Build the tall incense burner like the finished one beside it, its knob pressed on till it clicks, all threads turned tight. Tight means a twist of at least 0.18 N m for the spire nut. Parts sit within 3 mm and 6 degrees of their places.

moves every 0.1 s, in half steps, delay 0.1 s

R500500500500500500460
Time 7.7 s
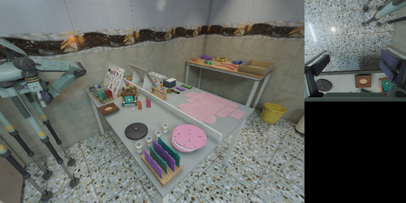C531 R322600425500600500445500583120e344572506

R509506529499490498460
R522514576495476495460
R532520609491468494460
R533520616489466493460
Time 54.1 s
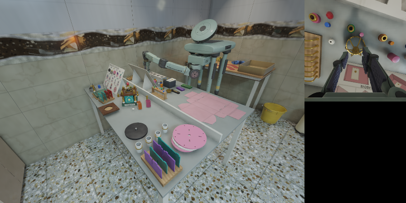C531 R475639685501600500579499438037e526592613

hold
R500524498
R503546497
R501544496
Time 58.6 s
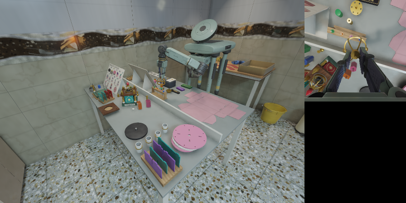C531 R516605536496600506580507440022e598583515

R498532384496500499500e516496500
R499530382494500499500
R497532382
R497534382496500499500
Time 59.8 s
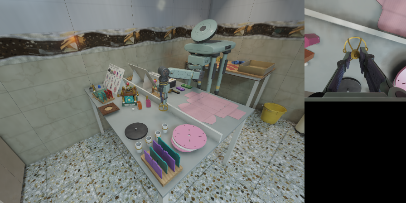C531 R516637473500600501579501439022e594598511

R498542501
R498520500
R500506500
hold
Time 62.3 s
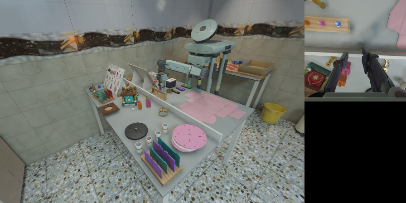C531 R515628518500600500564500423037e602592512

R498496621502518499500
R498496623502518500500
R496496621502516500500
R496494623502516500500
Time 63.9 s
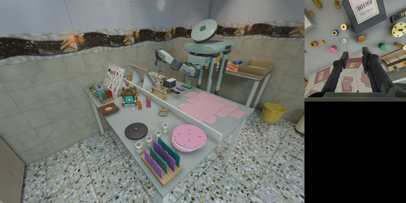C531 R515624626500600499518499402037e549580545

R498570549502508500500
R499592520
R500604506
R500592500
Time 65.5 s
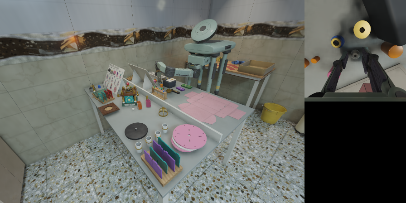C531 R514661637500600500512500401037e537598550

hold
hold
hold
hold
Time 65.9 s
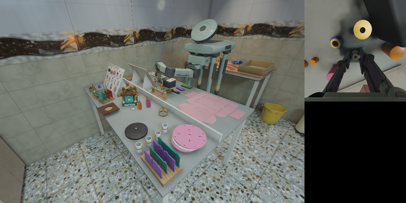C531 R514662637500600500512500401022e537598550

hold
R500450500
R500402498
R500386485503500503500
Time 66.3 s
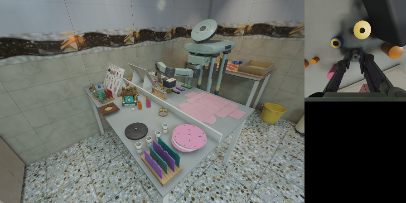C531 R514658637500600500512500401022e538597550

R495402470505498503500
R488424443511498507500
R484442418516498510500
R480454400519496513500
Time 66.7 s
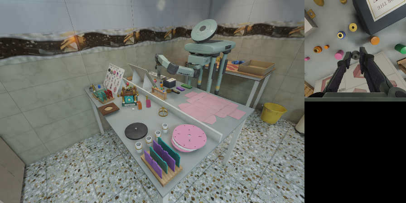C531 R514638633497600503513504401022e545589543

R477460393521496516500
R478462391521496516500
R479460387521496516500
R478460391521496516500
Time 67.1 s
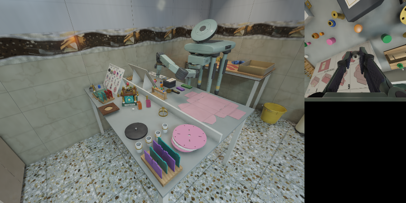C531 R509628611487597518514520403022e564598524

R477464393519496515500
R471476396514498510500
R461492400
R449516409493500496500
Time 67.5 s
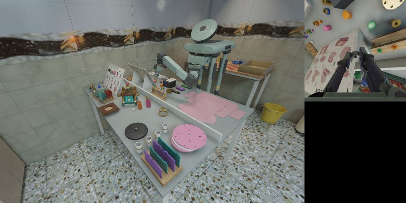C531 R503619584475591534513538408022e579609514

R437534414480502489500
R430546418473504483500
R429550420471504482500e451454529
R427552420469504482500e450446535
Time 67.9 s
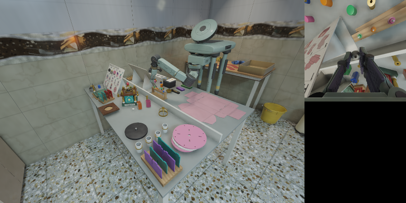C531 R490625565483595525514528405022e574608516

R429552420471502484500e445462538
R436558428475502485500
R447570441479502486500
R466586465484502492500
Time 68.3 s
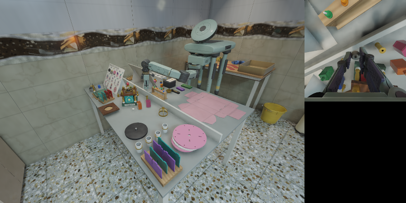C531 R476637548496600507513508401022e563601523

R482594483490502498500
R493586496
R498570501
R500544502
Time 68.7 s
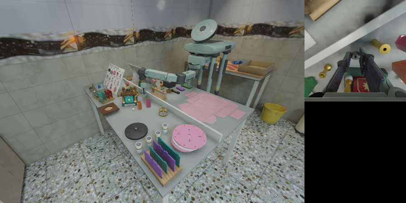C531 R471654543500600500512500401022e559608525

R500518500
R500506500
hold
hold
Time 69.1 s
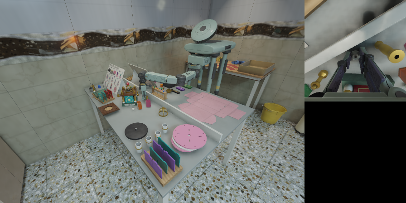C531 R471662543500600500512500401022e559611524

R500500500500500500515
hold
hold
hold
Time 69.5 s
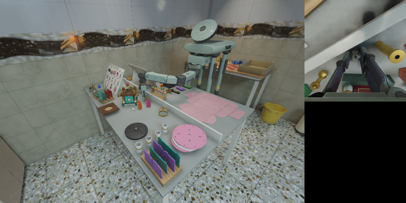C531 R471662543500600500512500401029e559611524

R500492500
R500448500
R501404502
R512388511500504502500
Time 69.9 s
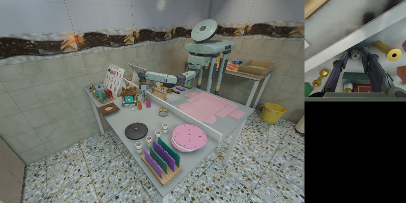C531 R471658543500600500512500401037e559609525

R523402524499508504503
R543422542496514507500
R561438561496520509500
R571450570495522511500
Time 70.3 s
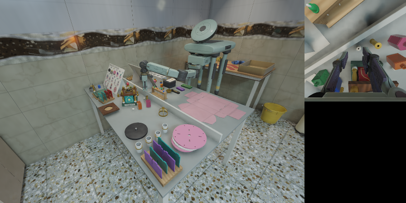C531 R476636548496600499506499400040e563598524

R576454575497524512500
R579454578495524511500
R581456580495526511500e536484488
R577462579494526509500e524486494
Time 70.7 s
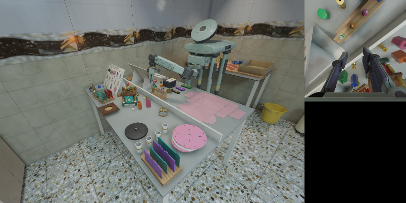C531 R492625564486599496489494401040e574593520

R576470583495528505500
R571488588496530501500
R567506595495536495500
R563520601496538491500
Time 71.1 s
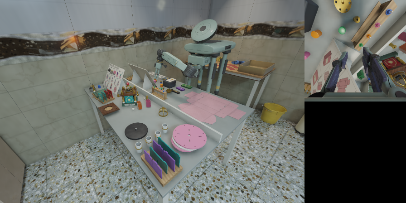C531 R509619581479598494470488405040e577589520

R559528600497538489500
R558530603497540487500
R558530603497542487500
R560530604499542487500
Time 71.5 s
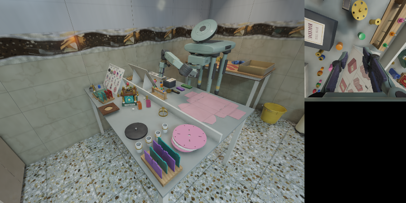C531 R522624603484599496443488419040e567587525

R561530602501540488500
R560532604501540488500e430492567
R558530603501540490500e432490574
R559530602501540490500
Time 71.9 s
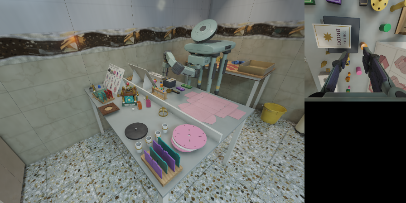C531 R535631625492600498421492440040e552586538

R556532597502538490500
R547544582502532490500
R534552560502524492500
R520550534503514497500
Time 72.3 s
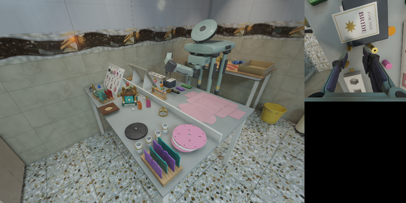C531 R547638645498600499407498464040e538586556

R509542515502506499500
R501522502
hold
hold
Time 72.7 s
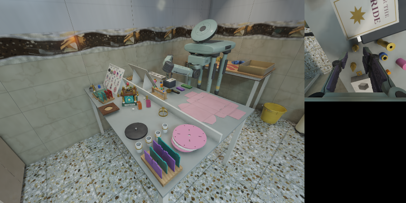C531 R550647649500600499405500470040e535589561

hold
R499530498500502500500
R497558497500504500500
R499562498
